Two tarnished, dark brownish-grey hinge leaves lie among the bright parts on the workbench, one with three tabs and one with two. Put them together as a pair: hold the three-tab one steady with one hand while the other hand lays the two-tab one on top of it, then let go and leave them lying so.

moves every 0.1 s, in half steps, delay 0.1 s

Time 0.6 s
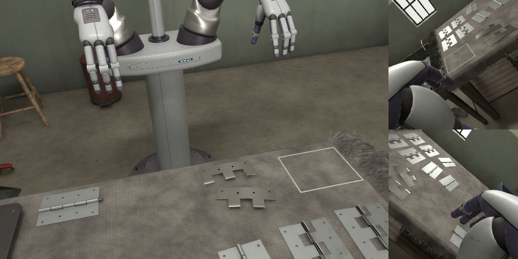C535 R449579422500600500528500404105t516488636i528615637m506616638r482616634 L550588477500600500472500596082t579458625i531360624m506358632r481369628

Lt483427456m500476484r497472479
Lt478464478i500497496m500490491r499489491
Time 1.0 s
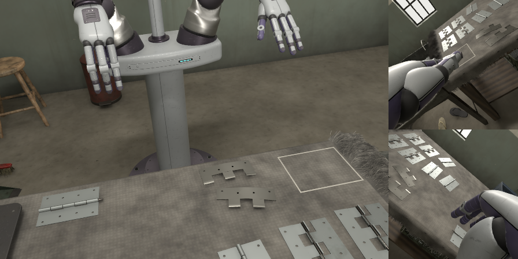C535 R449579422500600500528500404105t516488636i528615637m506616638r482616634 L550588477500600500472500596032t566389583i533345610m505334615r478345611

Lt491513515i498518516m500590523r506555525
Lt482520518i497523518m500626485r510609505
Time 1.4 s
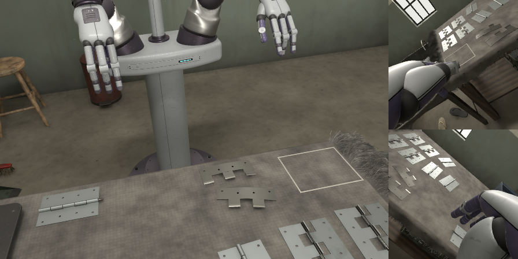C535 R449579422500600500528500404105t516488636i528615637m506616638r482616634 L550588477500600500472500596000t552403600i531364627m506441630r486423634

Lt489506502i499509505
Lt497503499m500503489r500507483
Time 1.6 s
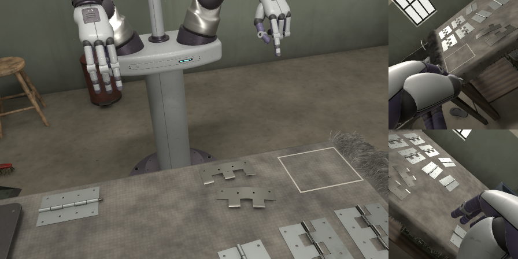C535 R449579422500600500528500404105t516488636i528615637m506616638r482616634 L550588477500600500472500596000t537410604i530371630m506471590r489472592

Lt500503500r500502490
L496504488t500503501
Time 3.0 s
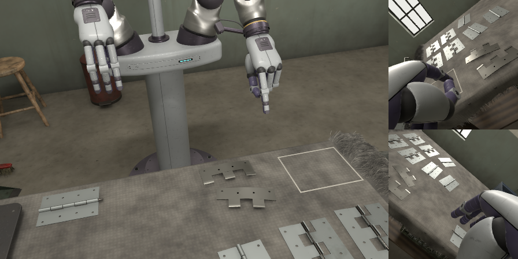C535 R449579422500600500528500404105t516488636i528615637m505616638r482616634 L535607426501600493476507597000t536414604i529376633m506472583r489475577

L473538402494502498500
L473540402494502500500
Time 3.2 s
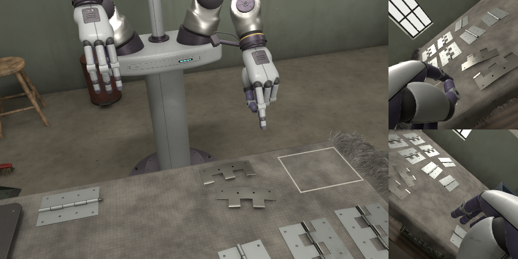C535 R449579422500600500528500404105t516488636i528615637m505616638r482616634 L532611416502600492477508597000t536414604i529376633m505472583r489475577

L472538404494502500500
L475538403494500498500
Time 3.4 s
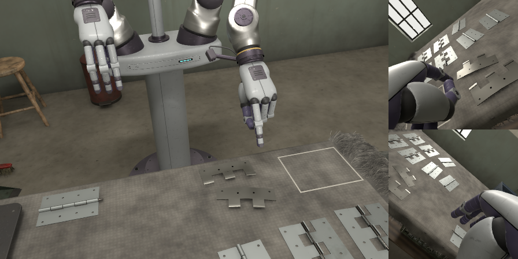C535 R449579422500600500528500404105t516488636i528615637m505616638r482616634 L528616406502600491477509597000t536414604i529376633m505472583r489475577

L474540400494502498500
L478534412494502498500
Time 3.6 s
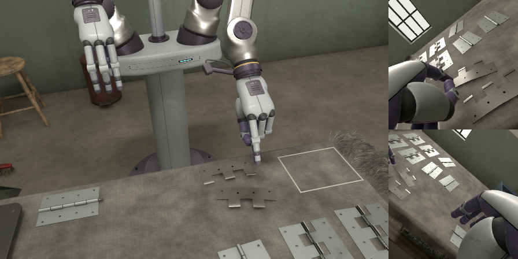C535 R449579422500600500528500404105t516488636i528615637m505616638r482616634 L525620395502599489478511597000t536414604i529376633m506472583r489475577

L485524432494500498500
L490516453
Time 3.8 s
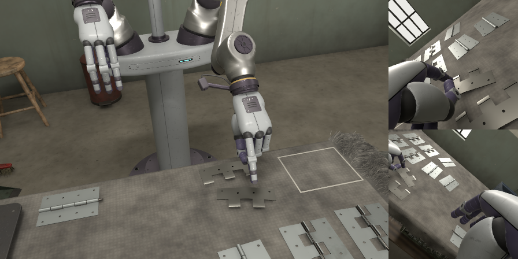C535 R449579422500600500528500404105t516488636i528615637m506616638r482616634 L523623387502599488479512597000t536414604i529376633m506472583r489475577

L492510469
L496504481
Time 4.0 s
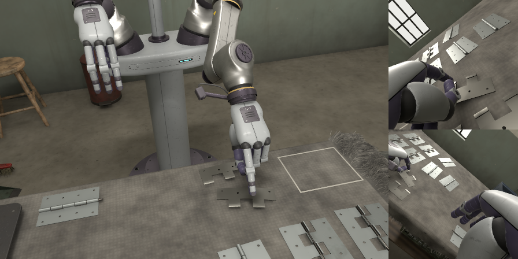C535 R449579422500600500528500404105t516488636i528615637m505616638r482616634 L522625383502599487478513597000t536414604i529376633m505472583r489475577

hold
hold
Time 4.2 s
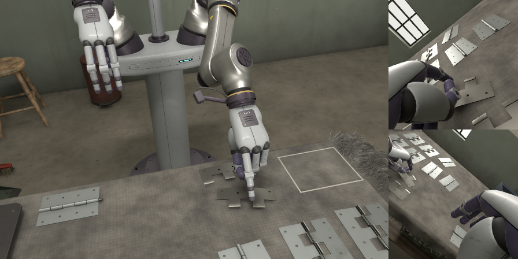C535 R449579422500600500528500404105t516488636i528615637m506616638r482616634 L521626382502599487478513597000t536414604i529376633m506472583r489475577

hold
L500502500
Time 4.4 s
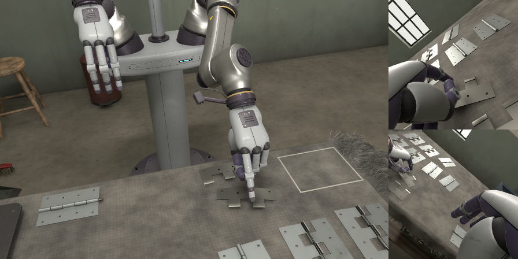C535 R449579422500600500528500404105t516488636i528615637m506616638r482616634 L521626382503599487478513597000t536414604i529376633m506472583r489475577

L496510500
L490520503
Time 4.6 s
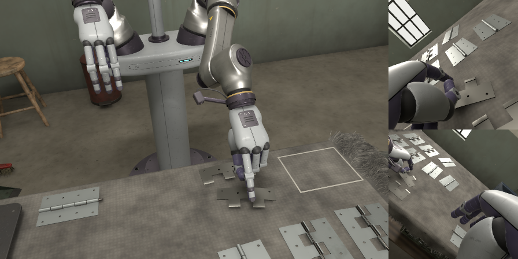C535 R449579422500600500528500404105t516488636i528615637m505616638r482616634 L521626382503599487478513597000t536414604i529376633m505472583r489475577

L490526503
L495526502
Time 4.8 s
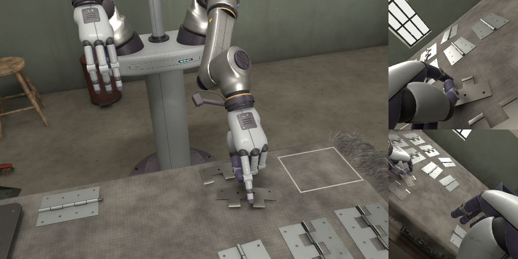C535 R449579422500600500528500404105t516488636i528615637m505616638r482616634 L520628382503599487478513597000t536414604i529376633m505472583r489475577

L497520501
L500514500
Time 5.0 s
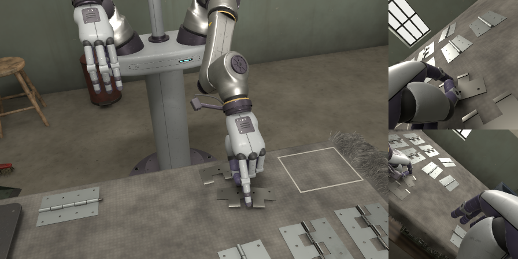C535 R449579422500600500528500404105t516488636i528615637m506616638r482616634 L520631382503599487478513597000t536414604i529376633m506472583r489475577

L500512500
L501512503
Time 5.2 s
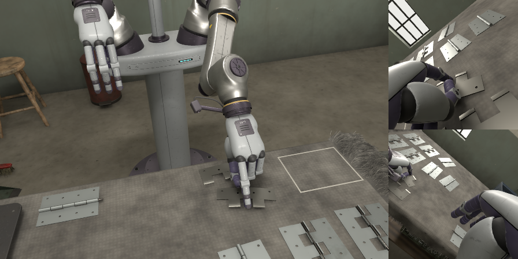C535 R449579422500600500528500404105t516488636i528615637m506616638r482616634 L520632382503599486478514597000t536414604i529375633m506472583r489475577

L501512503i500500499
hold
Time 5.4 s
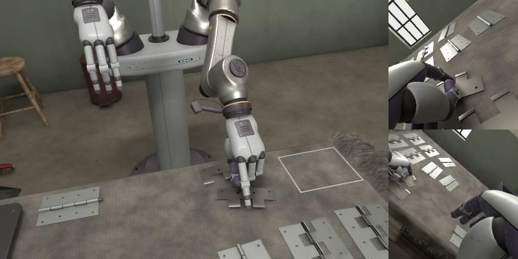C535 R449579422500600500528500404105t516488636i528615637m505616638r482616634 L520632381503599485478515596000t536414604i529375633m505472583r489475577

Li500500499
Li500501500
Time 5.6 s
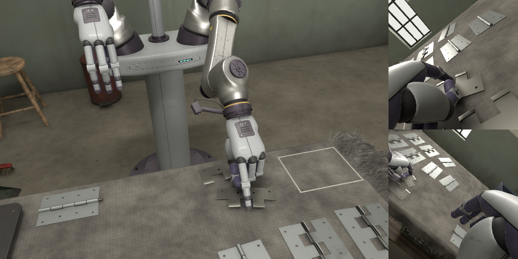C535 R449579422500600500528500404105t516488636i528615637m505616638r482616634 L520632381503599485478515596000t536414604i530375632m506472583r489475577

hold
L500502506
L500496506i500502501
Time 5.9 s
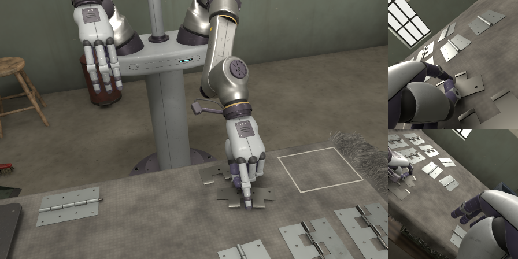C535 R449579422500600500528500404105t516488636i528615637m506616638r482616634 L520632381503599485478515596000t536414604i530375631m505472583r489475577

L503496508
L507498509
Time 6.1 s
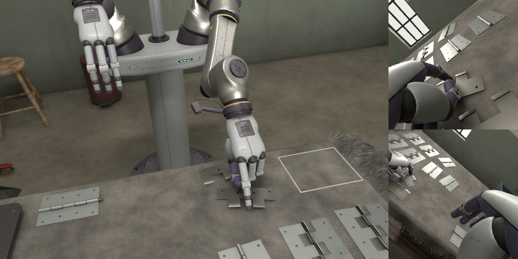C535 R449579422500600500528500404105t516488636i528615637m506616638r482616634 L520632382503599486478514597000t536414604i529375632m505472583r489475577

L513500511i500502501
L515500510
